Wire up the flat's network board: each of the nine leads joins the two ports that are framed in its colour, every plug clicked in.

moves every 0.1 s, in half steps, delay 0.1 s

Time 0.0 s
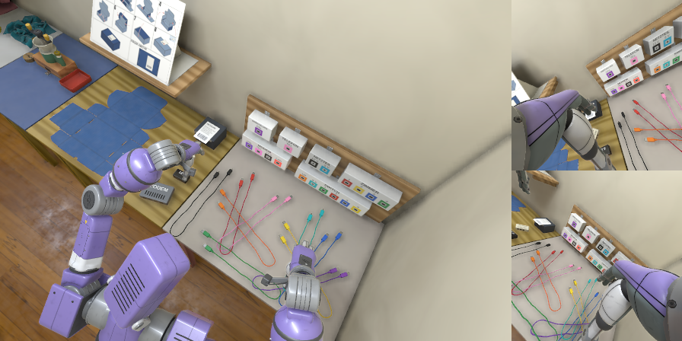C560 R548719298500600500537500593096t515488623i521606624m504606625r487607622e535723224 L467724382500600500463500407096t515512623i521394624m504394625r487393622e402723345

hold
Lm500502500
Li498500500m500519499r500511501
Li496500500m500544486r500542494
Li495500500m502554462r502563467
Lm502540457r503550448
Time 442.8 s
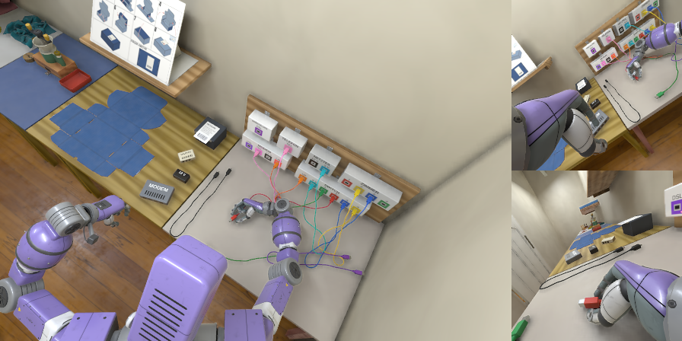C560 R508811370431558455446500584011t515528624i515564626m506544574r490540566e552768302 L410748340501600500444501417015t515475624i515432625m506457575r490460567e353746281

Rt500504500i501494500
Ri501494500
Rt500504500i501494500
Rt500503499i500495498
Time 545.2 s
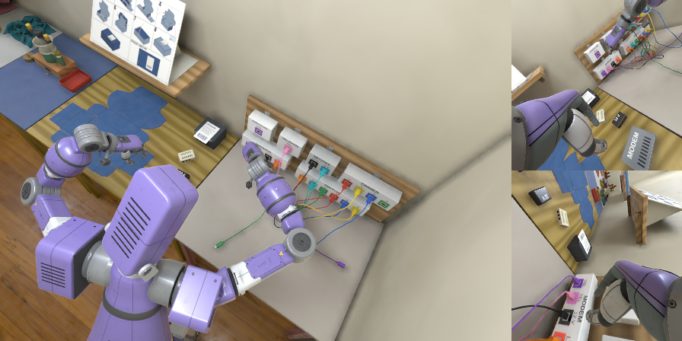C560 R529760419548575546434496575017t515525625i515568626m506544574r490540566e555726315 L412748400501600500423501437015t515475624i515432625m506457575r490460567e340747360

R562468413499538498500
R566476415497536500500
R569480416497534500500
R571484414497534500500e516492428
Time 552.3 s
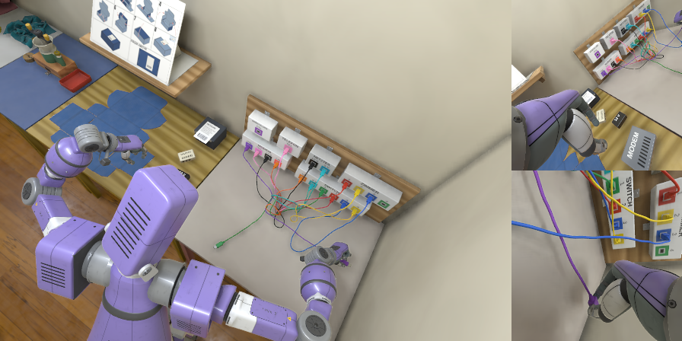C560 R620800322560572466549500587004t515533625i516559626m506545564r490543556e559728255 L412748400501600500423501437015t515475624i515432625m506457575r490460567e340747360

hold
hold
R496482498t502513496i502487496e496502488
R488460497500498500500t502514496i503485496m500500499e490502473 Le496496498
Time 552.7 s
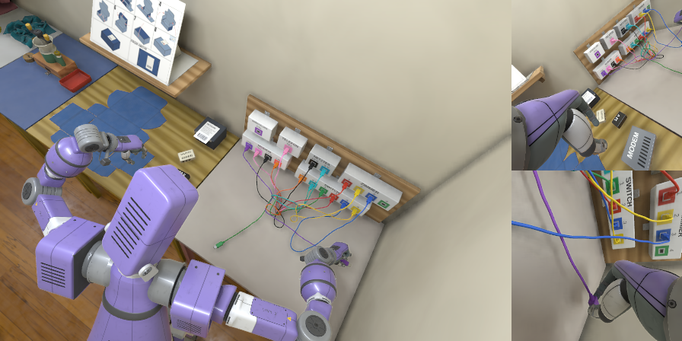C560 R620799322560572466549500587004t515533624i516559626m507545564r490543556e559728254 L412748400501600500423500437015t515475624i515432625m506457575r490460567e340747360

R470438500500492500500
R455428506500486500500i502485495
R440432513500480500500t502515495i502484494
R433438520500478500500t502518494i502481493
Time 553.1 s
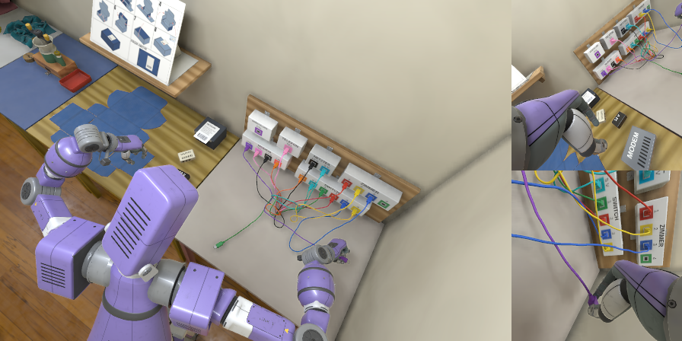C560 R611785323563572472541500591004t515533625i516559626m507545563r490543556e556727245 L412748400501600500423500437015t515475624i515432625m506457575r490460567e340746360

R426446528500478500500t502521492i503479491r500501499
R422454533500478500500t503524491i504477490
R420462537500478500500t504526490i505474489e498504497
R422466539500480500500t504528488i506472487
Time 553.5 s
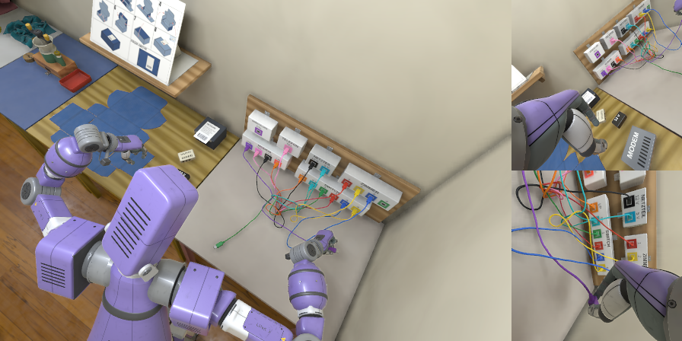C560 R596775330567572482526500597003t515534624i516559626m507545563r490544556e554726242 L412748400501600500423500437015t515475624i515432625m506457575r490460567e340747360

R420468543501482502500t503521492i504479491m500500499
R419472546501482502500t502518494i503481493
R418474547500482500500t502513496i502486495
R420476547500482500500
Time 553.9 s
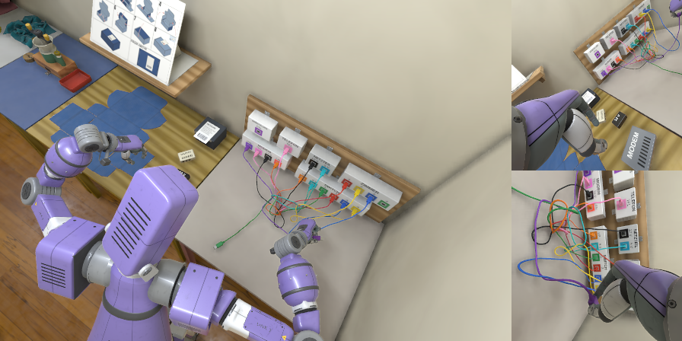C560 R581770338569572490515499599003t515534624i515559626m507545562r490544555e555726244 L412748400501600500423500437015t515475624i515432625m506457575r490460567e340747360

R422480549501482502500t502514496
R420482550501482502500
R421482552500482500500
R422482553500482500500
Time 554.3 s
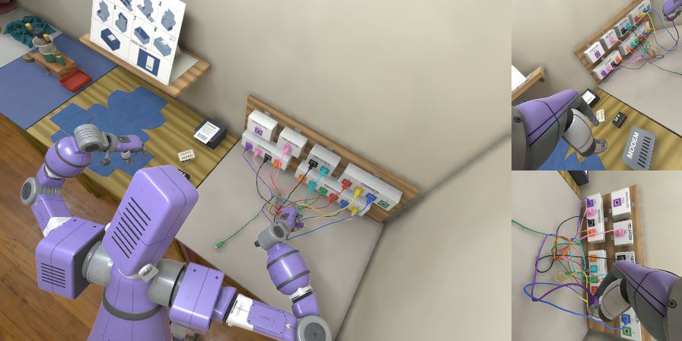C560 R562765350569572501500499600004t515533625i516559626m507545562r490544555e560726257 L412748400501600500423500437015t515475624i515432625m506457575r490460567e340747360

R424482555500480500500
R426484555500480500500
R426486558501480502500e511498584
R429486558501480502500e504492585
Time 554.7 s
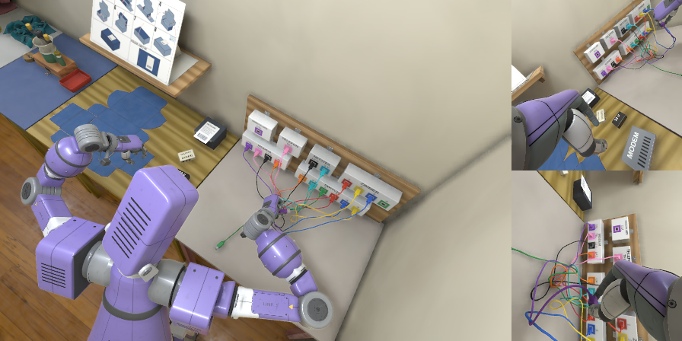C560 R547761362568572511486499599004t515533625i516559626m507545562r490544555e563727274 L412748400501600500423500437015t515475624i515432625m506457575r490460567e340747360

R430486560500478500500e501490582
R431488562500478500500
R432488566501476502500
R434488569501476502500
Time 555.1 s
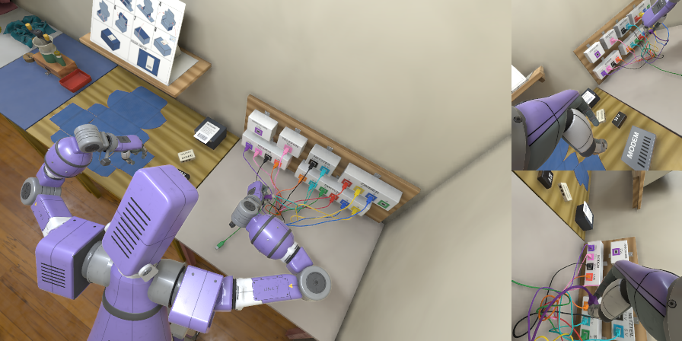C560 R534759373566572520473499596004t515533625i516559626m507545562r490544555e563726287 L412748400501600500423500437015t515475624i515432625m506457575r490460567e340746360

R438490571501474502500
R443490568500476500500
R466494541500484500500t502516495i503485495
R486498515t502515495i502486495
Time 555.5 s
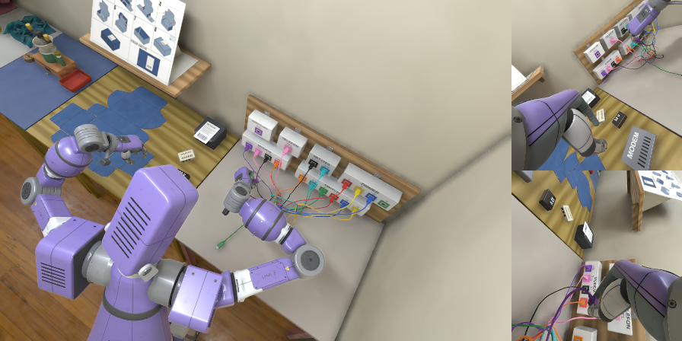C560 R521757388562572531456499590004t515533625i516559626m507545562r490544555e559725304 L412748400501600500423500437015t515475624i515432625m506457575r490460567e340746360

hold
R502500499503500500500
hold
hold
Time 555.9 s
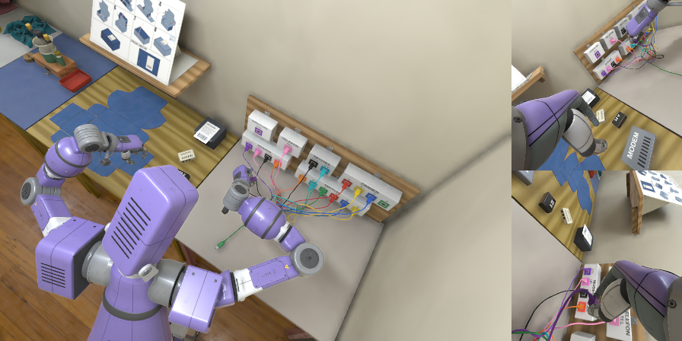C560 R521757389561572532456498590003t515534625i516559626m507545562r490544555e560725304 L412748400501600500423501437015t515475624i515432625m506457575r490460567e340746360

hold
R481498532500488500500e493492520
R464494565500476500500
R456494585500468500500
R465496586500464500500t503517494i503483494
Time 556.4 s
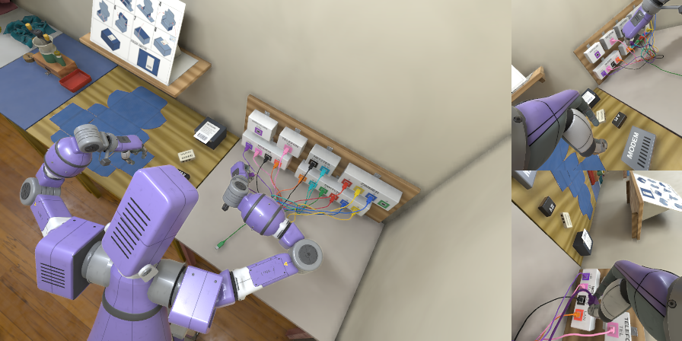C560 R516756397558572538446498584003t515534625i516559626m507545562r490544555e557724311 L412748399501600500423500437015t515475624i515432625m506457575r490460567e340746360

R480496587501462502500t503520493i504480492
R494496585501460502500t503522492i504478491
R508498587501462502500t504525490i504475489
R519498586501464502500t505527489i503473488e483490530
